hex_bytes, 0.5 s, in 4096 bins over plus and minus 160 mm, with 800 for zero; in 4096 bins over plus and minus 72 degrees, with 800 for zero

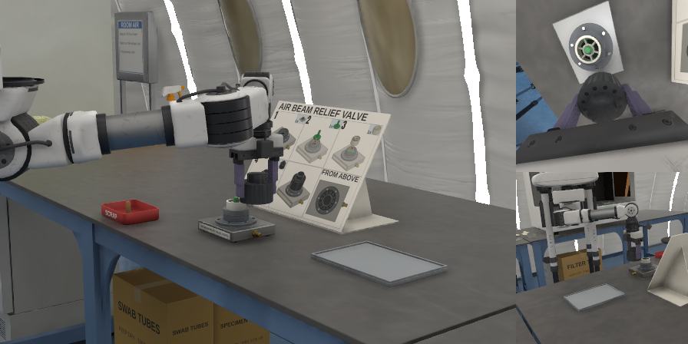R -3 350 1651, 0 100 0, 85 1 53, 71. Base. Camera 464, 0 18 98, 100 0 0

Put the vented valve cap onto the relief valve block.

B257E377B8047FA5F775C800800800
